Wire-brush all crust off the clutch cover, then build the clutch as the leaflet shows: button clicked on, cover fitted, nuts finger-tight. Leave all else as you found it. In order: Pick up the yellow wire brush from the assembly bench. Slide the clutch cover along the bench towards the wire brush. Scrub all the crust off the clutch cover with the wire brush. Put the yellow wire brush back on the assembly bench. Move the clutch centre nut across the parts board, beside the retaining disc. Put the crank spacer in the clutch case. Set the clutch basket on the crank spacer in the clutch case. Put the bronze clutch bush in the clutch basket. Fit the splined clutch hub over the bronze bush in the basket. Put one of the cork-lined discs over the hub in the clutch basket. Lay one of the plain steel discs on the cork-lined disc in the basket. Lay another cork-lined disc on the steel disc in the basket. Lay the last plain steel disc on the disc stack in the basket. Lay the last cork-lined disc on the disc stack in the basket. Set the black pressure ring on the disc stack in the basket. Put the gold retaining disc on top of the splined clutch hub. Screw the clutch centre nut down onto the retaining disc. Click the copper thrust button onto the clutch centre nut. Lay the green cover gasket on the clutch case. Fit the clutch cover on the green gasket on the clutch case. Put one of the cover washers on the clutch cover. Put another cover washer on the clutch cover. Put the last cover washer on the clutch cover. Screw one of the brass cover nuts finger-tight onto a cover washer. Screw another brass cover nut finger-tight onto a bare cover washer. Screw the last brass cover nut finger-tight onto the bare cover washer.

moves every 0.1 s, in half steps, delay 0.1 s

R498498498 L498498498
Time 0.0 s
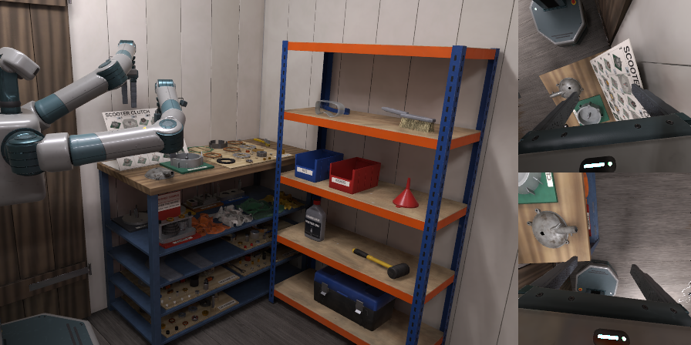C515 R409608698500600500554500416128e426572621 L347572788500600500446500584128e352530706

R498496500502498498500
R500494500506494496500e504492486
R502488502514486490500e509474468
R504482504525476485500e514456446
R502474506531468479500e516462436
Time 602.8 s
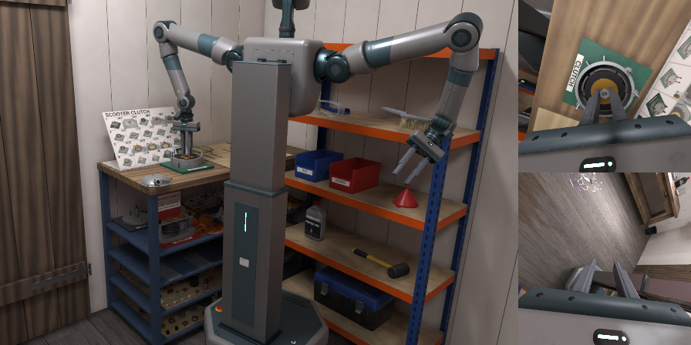C515 R630604625439570465422440516042e661479616 L415633792500600500405500531021e391484797

hold
hold
hold
L500502498500498500514
L500502498500498500510
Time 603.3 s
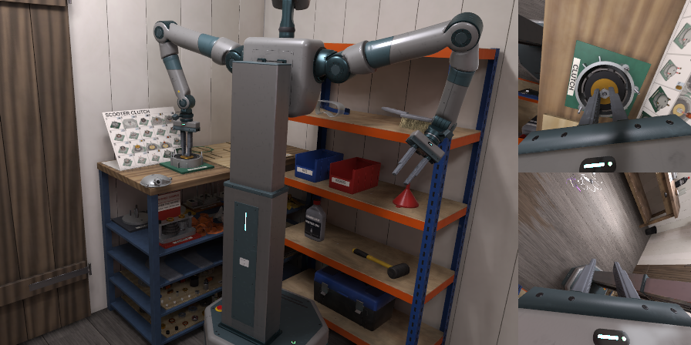C515 R630604624439571465422440516042e661479616 L415633792500600500407500537021e391484797

hold
hold
L498498502500478500500
L500496500500432500500
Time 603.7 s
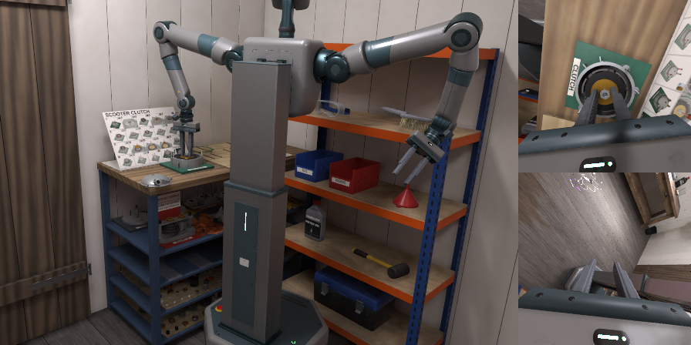C515 R630604624439571465422440516042e661479616 L415633792500600500407500536031e391485797

L500496500500390500500
L500496498500368500500
L500498500500364500500
L500500500500364500500
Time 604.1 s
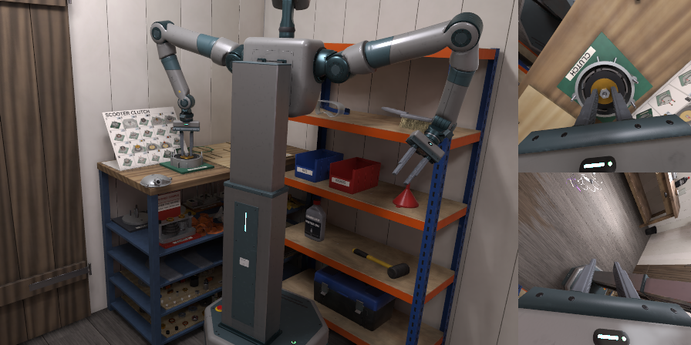C515 R630604624439571465422440516042e661479616 L415633792500600500402500480031e388485792

L500500500500364500500
L500500500500362500500e468516435
L500500500500362500500
L500498500500364500500
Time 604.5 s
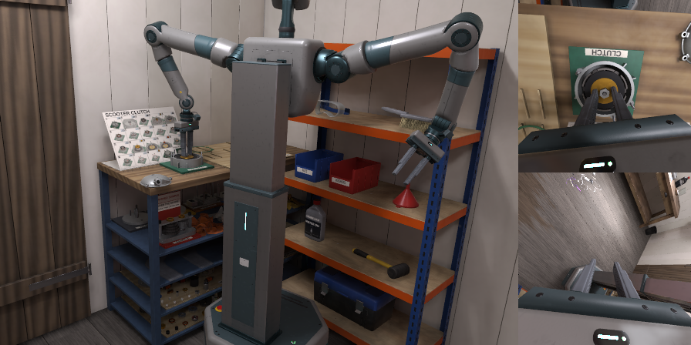C515 R630604624439571465422440516042e661479616 L415633792500600500452500412031e383488782

L500498498500364500500
L498498500500364500500
L500500500502362500500
L498500500502362500500e477548411
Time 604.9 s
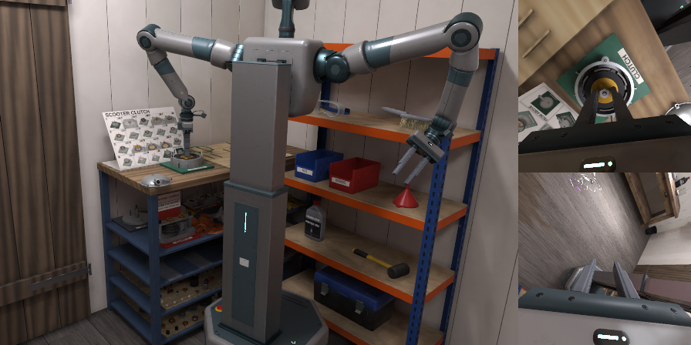C515 R630604624439571465422440516042e661479616 L415633792500600500536500407031e378493769

L500500500500362500500
L500500500500364498500
L500500500500364500500e489566412
L498500500500364500500
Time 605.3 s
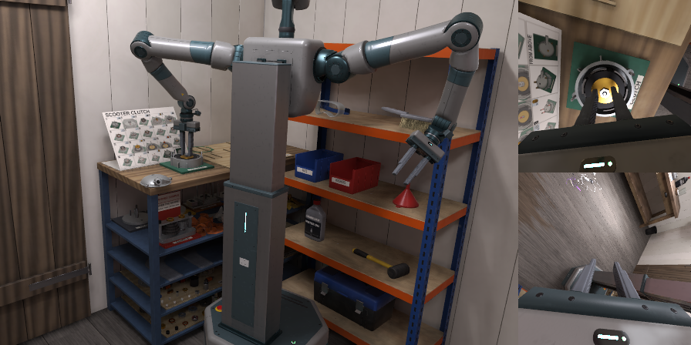C515 R630604624439571465422440516042e661479616 L415633792500600500595500468031e375502754

L500498500500362500500
L498500498500362500500
L500500500500362500500e511584420
L500500500500364500500
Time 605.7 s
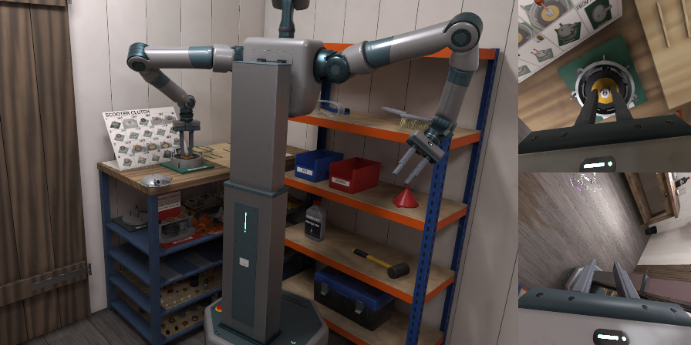C515 R630604624439571465422440516042e661479616 L415633792500600500585500552031e374514738

L500500500500364500500
L500500500500364502500e524588435
L500500500500384502500
L500502500500430500500e513536478
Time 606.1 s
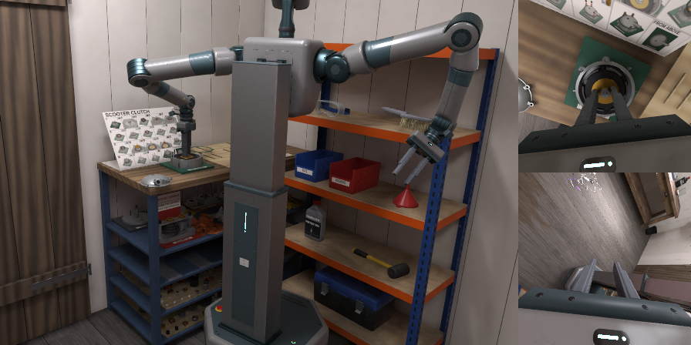C515 R630604624439571465422440516042e661479616 L415633792500600500516500599031e378530725

L498502500500472500469
hold
hold
hold
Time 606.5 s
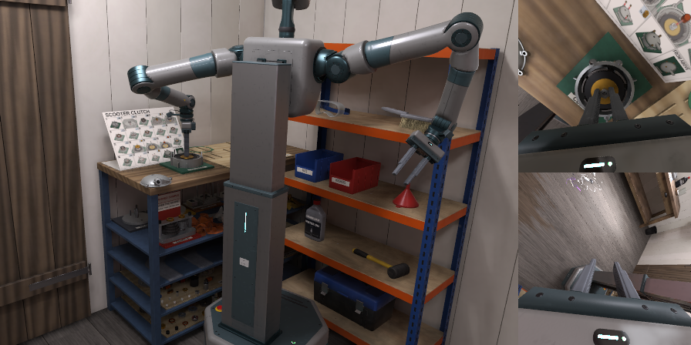C515 R630604624439571465422440516042e661479616 L415633792500600500484500599021e379535722

L500502498498522500500
L500502500498568500500
L500502500500610500500
L500502500500632500500
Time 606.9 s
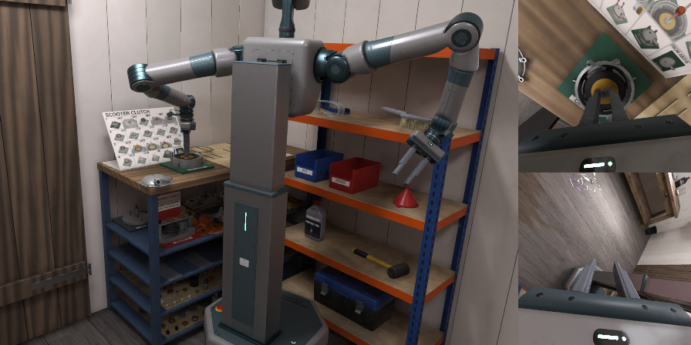C515 R630604624439571465422440516042e662479616 L415633792500600500499500600021e378532724

L500502500500638502500
L500502498500640502500e487418580
L500502498500640502500
L500502498498640500500e497424586
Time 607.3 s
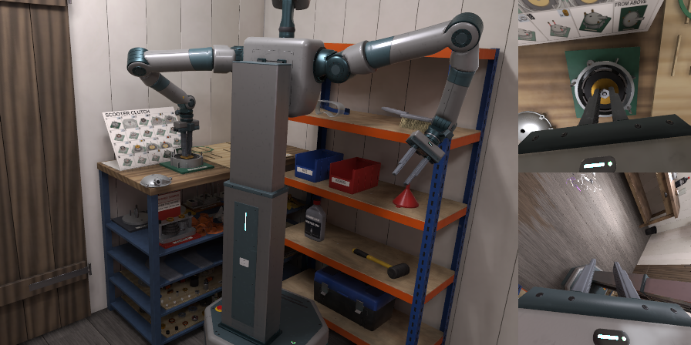C515 R630604624439571465422440516042e662479616 L415633792500600501574499567021e374516737

L500502498498640500500
L500502498498640502500
L500502498498640502500
L500502498498642502500
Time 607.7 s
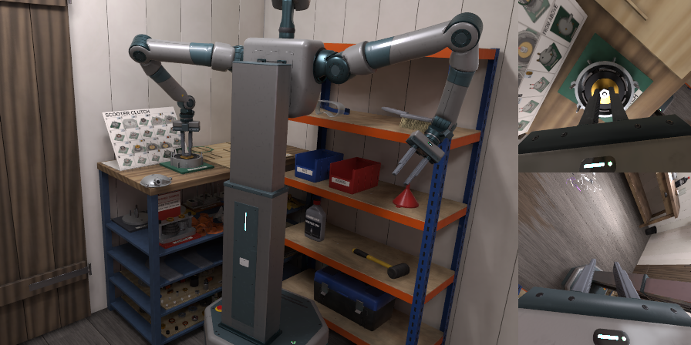C515 R630604624439571465422440516042e661479616 L415633793500600501599500487021e374503752

L500502498500640502500
L500502498500640502500
L498502498500640502500
L498502498498640502500
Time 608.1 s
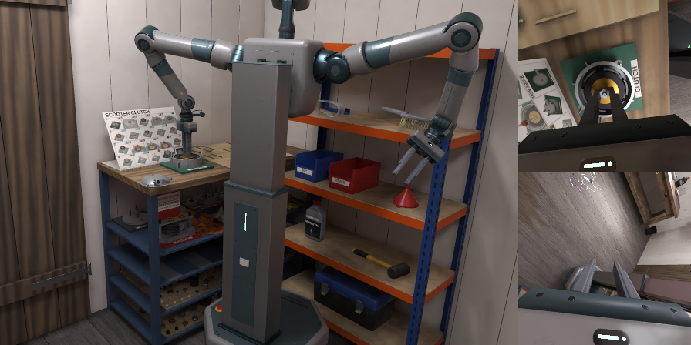C515 R630604624439571465422440516042e661479616 L415633792500600501553500415021e378493768

L498502498498638502500
L498502498500638502500
L498502498500638502500
L498502498500638502500
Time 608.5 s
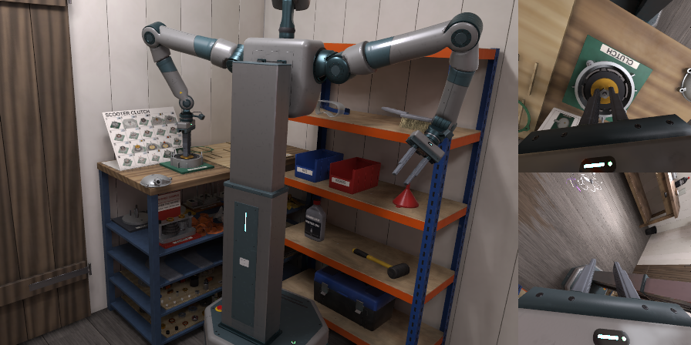C515 R630604624439571465422440516042e661479616 L415633792501600500469500405021e383488781

L498502498500638502500
L498502498500638502500
L498502498500636500500
L498502498500634500500e521498539
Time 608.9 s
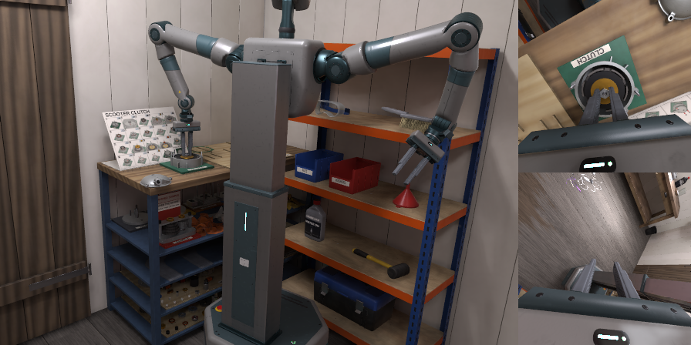C515 R630604624439571465422440516042e661479616 L415633792500600500407500463021e388485791

L498502498500616500500
L498502498500572500500
hold
hold
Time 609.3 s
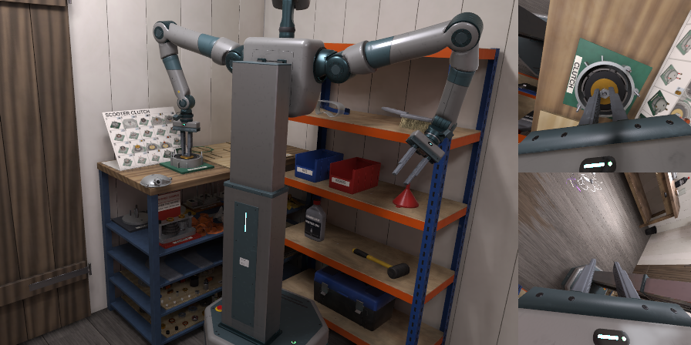C515 R630604624439571465422440516042e661479616 L415633792500600500406500533021e391485797

hold
L500502498500498500515
L500502498500498500510
L500500500500496500500
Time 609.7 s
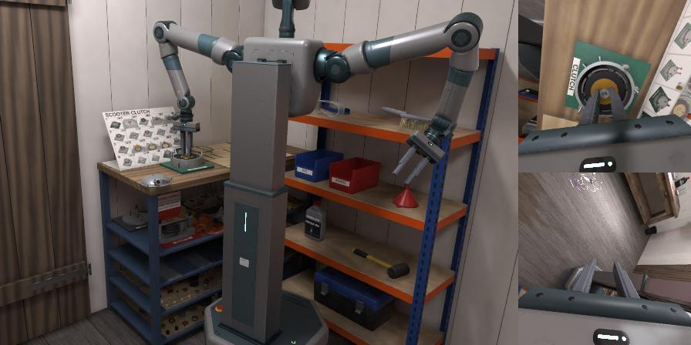C515 R630604624439571465422440516042e661479616 L415633792500600500407500536035e391485797

L498498500500460500500
L500496500500414500500
L500496500500378500500
L500498498500366500500
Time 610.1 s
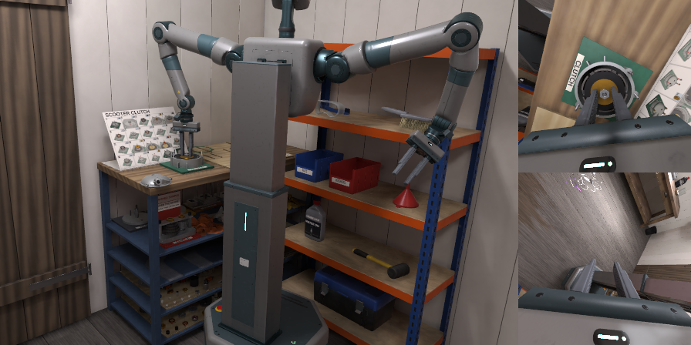C515 R630604625439571465422440516042e661479616 L415633792500600500401500514031e390485795

L500500498500362500500
L500500500500362500500
L500498500500362500500
L500498500500364500500
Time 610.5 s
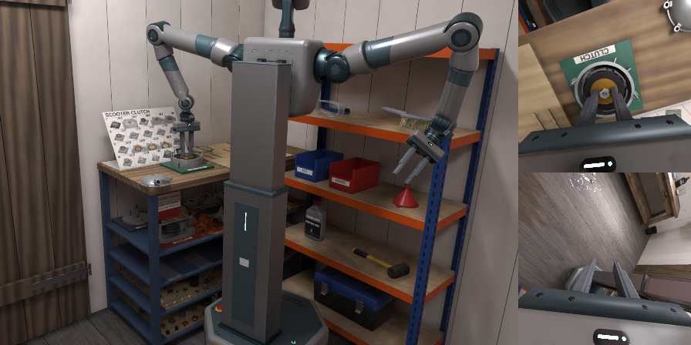C515 R630604624439571465422440516042e661479616 L415633792500600500425500434031e385487786

L500500500500364500500
L500500500500364500500e470528427
L500500500500364498500
L500498500500362498500
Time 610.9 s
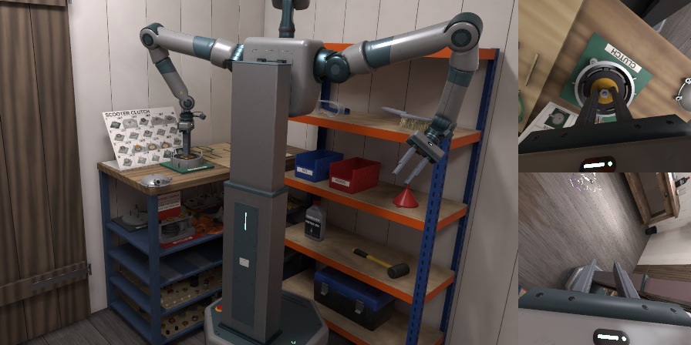C515 R630604624439571465422440516042e661479616 L415633792500600500502500400031e380491775

L500498500500362500500
L500500500500364500500
L500500498500364500500
L498500498500364500500e485560405
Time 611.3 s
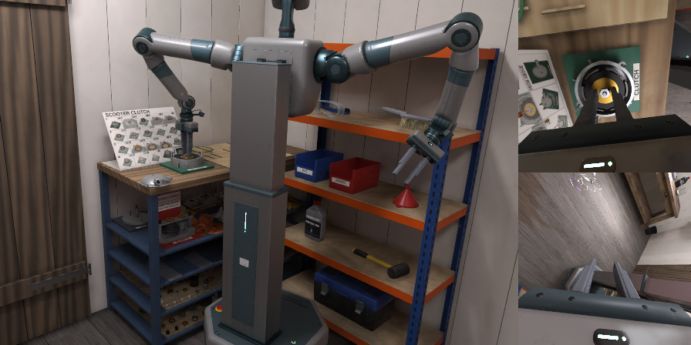C515 R630604624439571465422440516042e661479616 L415633792500600500578500438031e376498760

L498500500500362500500
L500500500500362500500
L500500500500362500500
L500500500500364500500e507580416
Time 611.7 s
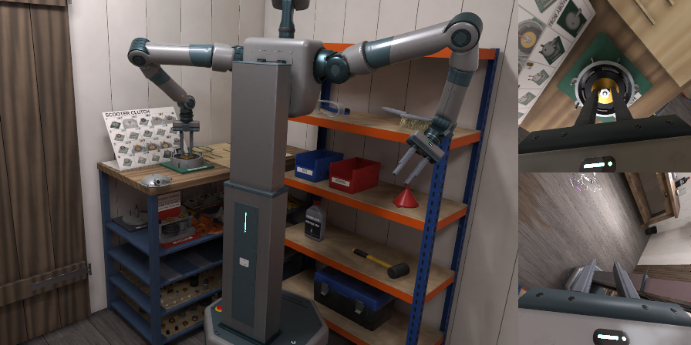C515 R630604624439571465422440516042e661479616 L415633792500600500598500520031e374509744

L500500500500364500500
L500500500500364500500
L498500500500362502500e522588433
L498500500500366502500
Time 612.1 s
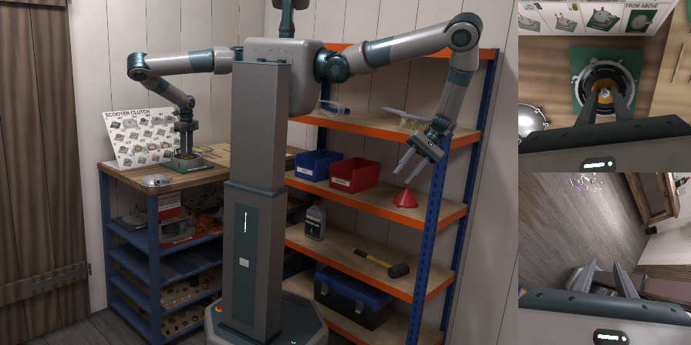C515 R630604624439571465422440516042e661479616 L415633792500600500548500588031e376524729

L500500500500402500500
L500502500500448500469e506518488
hold
hold
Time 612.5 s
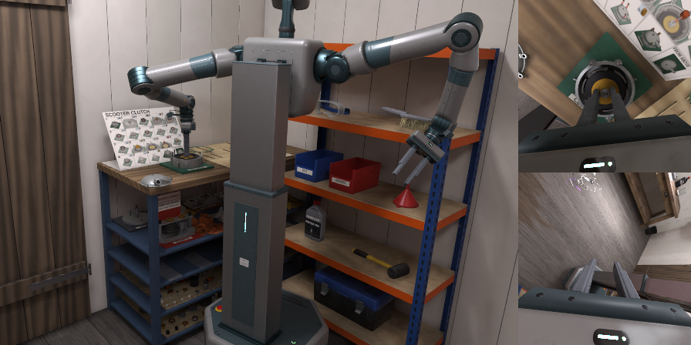C515 R630604624439571465422440516042e661479616 L415633792500600501486499599022e380536721

hold
L500502498498504500500
L500502498498540500500
L500502500498588500500
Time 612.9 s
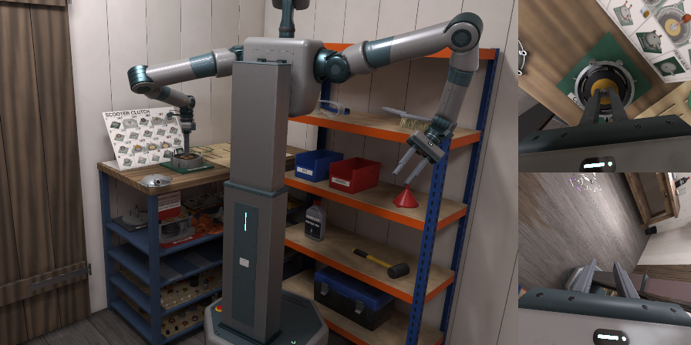C515 R630604624439571465422440516042e661479616 L415633792500600501484499599021e379534722

L500502500498624500500
L500502500498636500500e478414571
L500502500498638502500
L500502498500640502500
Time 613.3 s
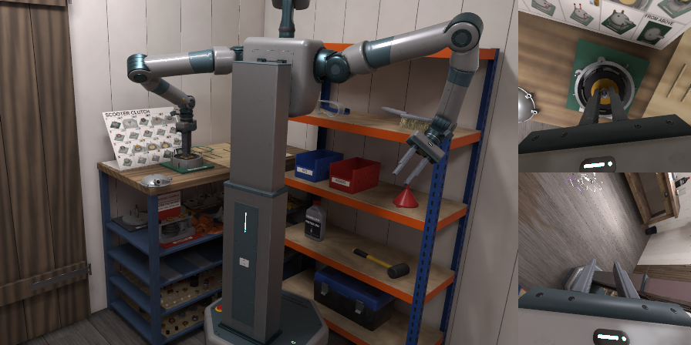C515 R630604624439571465422440516042e662479616 L415633792500600501547499588021e375522731

L500502498500640502500e495424586
L500502498498640500500
L500502498498640500500e505432590
L500502498498640502500
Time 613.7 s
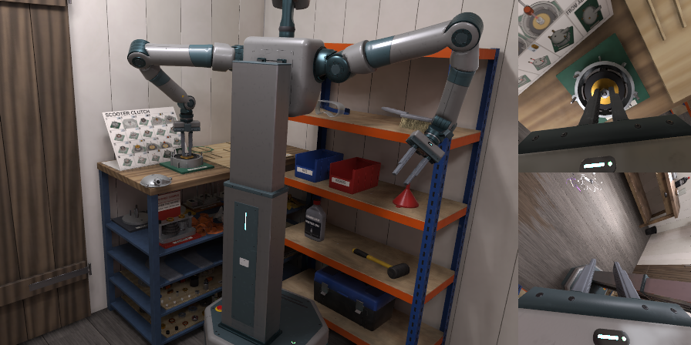C515 R630604624439571465422440516042e662478616 L415633793500600501598500521021e374508746

L500502498498640502500
L500502498498640502500
L500502498498640502500
L500502498500640502500
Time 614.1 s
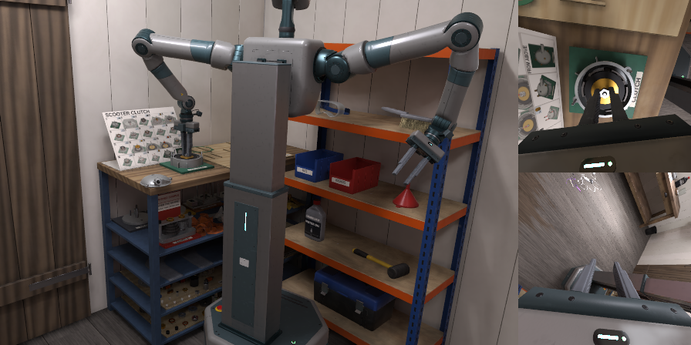C515 R630604624439571465422440516042e662479616 L415633792501600501579500439021e376497762

L498502498500640502500
L498502498500638502500
L498502498500638502500
L498502498500638502500
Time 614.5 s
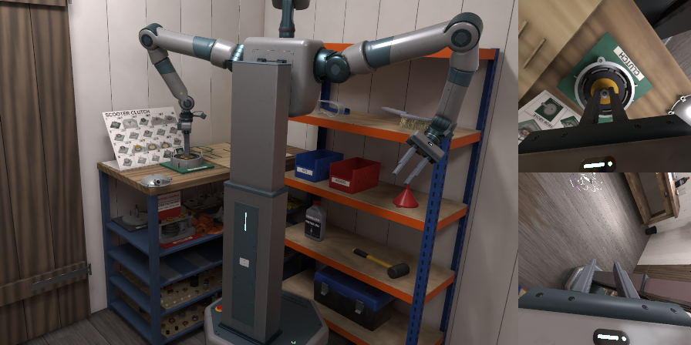C515 R630604624439571465422440516042e662479616 L415633792501600500503500400021e381490776

L498502498500638502500
L498502498500638502500
L498502498500638502500
L498502498500638502500
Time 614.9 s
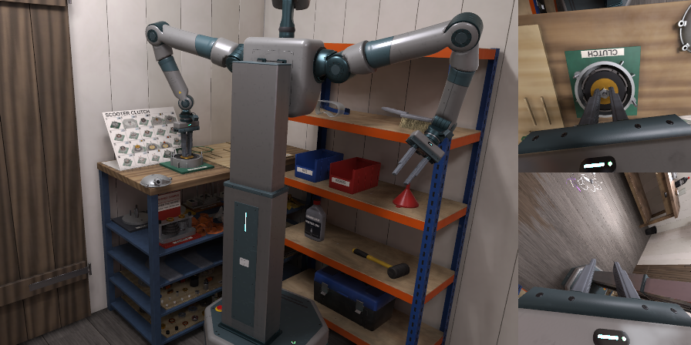C515 R630604624439571465422440516042e662479616 L415633792501600500426501433021e385487787

L498502498500636502500
L498502498500634502500e521498539
L498502498500600502500
L498502498500554502500
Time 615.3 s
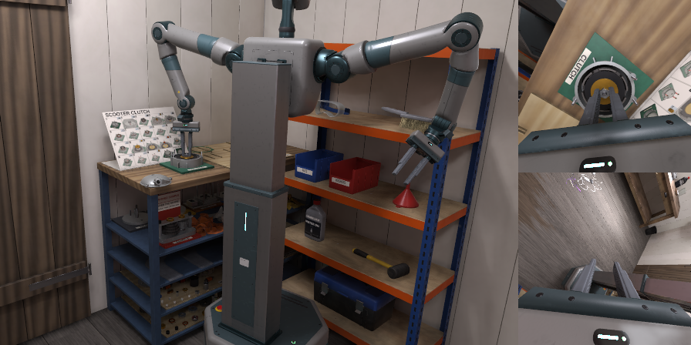C515 R630604624439571465422440516042e662479616 L415633792501600500401500513021e390485796

hold
hold
hold
L500502498500500500514
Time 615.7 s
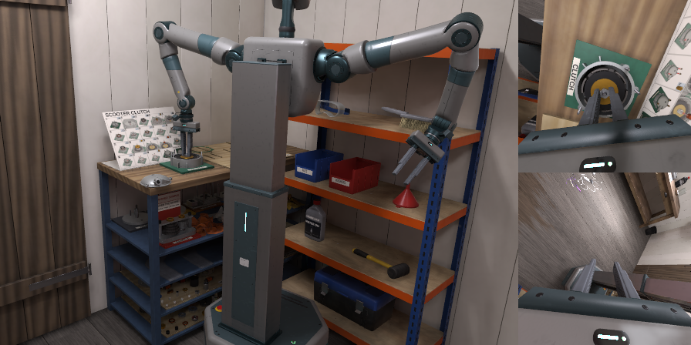C515 R630604624439571465422440516042e662479616 L415633792500600500407500536021e391485797

L500502498500500500510
hold
hold
L500498500500484500500
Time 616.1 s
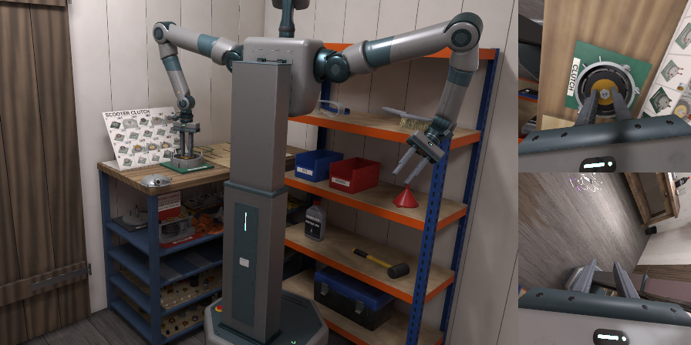C515 R630604624439571465422440516042e662479616 L415634792500600500407500536031e390485797

L500498500500442500500
L498496500500398500500
L500496500500372500500
L500498498500364500500
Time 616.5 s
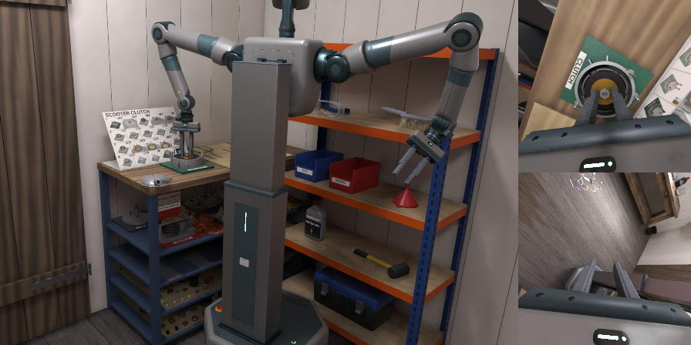C515 R630604625439571465422440516042e662478616 L415633792500600500400500506031e389485794

L500500498500362500500
L500500500500362500500
L500500500500364500500
L500500500500364500500
